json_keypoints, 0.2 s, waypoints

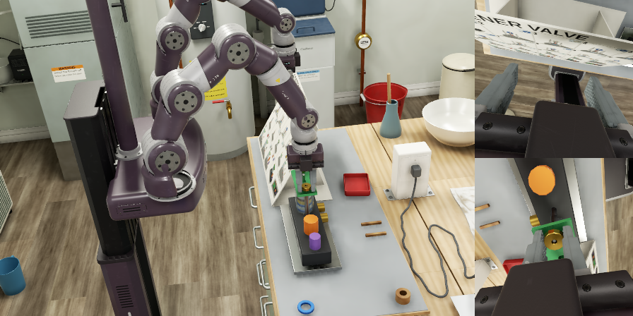R 422 -123 187, 0 0 -100, -99 10 0, 25. L 424 234 314, 0 0 -100, 0 -100 0, 94. Base. Camera 221 -1419 1131, 1 84 -54, 99 -7 -9
{"right": {"points": [421.4, -122.7, 307.3, 444.4, -125.1, 187.4, 399.2, -120.3, 187.3]}, "left": {"points": [424.4, 233.7, 433.6, 424.4, 176.9, 313.6, 424.5, 290.9, 313.7]}, "base": [0.0, 0.0, 0.000]}

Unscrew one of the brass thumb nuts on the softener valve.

{"right": {"points": [421.2, -122.6, 307.5, 440.6, -114.6, 187.5, 402.3, -130.5, 187.4]}, "left": {"points": [424.3, 233.9, 433.7, 424.2, 176.9, 313.7, 424.2, 290.9, 313.7]}, "base": [0.2, 0.1, 0.000]}
